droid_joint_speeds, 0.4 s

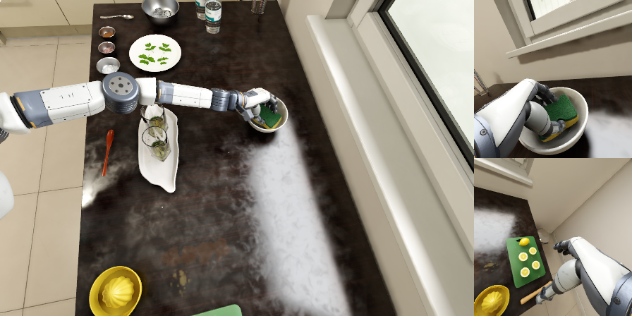R joints 117 4 -74 58 73 -97 51, 528 18 373, 0 0 -100, 100 0 0, 96, tips 15 -12 123, 21 106 124, 4 106 125, -13 107 122, -28 104 102. L joints 59 67 -77 27 50 -17 81, 455 750 56, 46 24 -85, -17 -92 -35, 41, tips 17 -15 125, 21 -70 126, 4 -70 125, -13 -66 122, -28 -66 109. Torso joints 472. Camera 584 231 774, -15 39 -91, 82 56 10

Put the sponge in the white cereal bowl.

[0.00, 0.00, 0.00, 0.00, 0.00, 0.00, 0.00, 0.00, 0.000, 0.000, 0.000, 0.000, 0.000, 0.000, 0.000, 0.000, 0.000, 0.000, 0.000, 0.000, 0.000, 0.000, 0.000, 0.00, 0.00, 0.00, 0.00, 0.00, 0.00, 0.00, 0.45, -0.002, 0.029, 0.000, 0.000, -0.034, 0.002, 0.000, -0.033, 0.001, -0.001, -0.044, 0.003, 0.001, -0.039, 0.003, 0.000]
